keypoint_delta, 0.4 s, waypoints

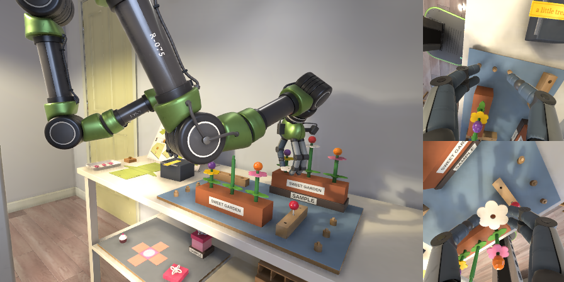R 240 188 700, 1 100 0, 29 0 -96, 46, tips 0 -32 145, 12 32 147, -12 31 147. L -117 189 881, -7 100 4, 51 0 86, 47, tips 0 33 145, 12 -31 147, -12 -32 147. Camera 1114, 0 16 99, 100 -3 0

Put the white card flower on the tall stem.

R376440523502500486497501515t500505499i500497500m500496499 L500500500503500504498500496t500500500i500500500m500500500
